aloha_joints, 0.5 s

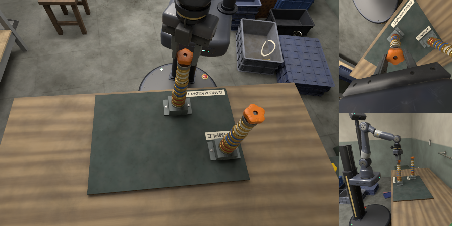R joints -2 15 92 0 73 17, 438 18 276, 0 0 -100, 25 97 0, 44. Torso joints 510. Base. Camera 820 31 674, -47 -5 -88, -18 98 4
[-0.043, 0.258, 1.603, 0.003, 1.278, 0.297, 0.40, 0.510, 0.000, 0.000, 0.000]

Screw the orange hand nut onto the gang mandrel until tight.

[-0.050, 0.259, 1.603, -0.010, 1.280, 1.405, 0.32, 0.510, 0.000, 0.000, 0.000]
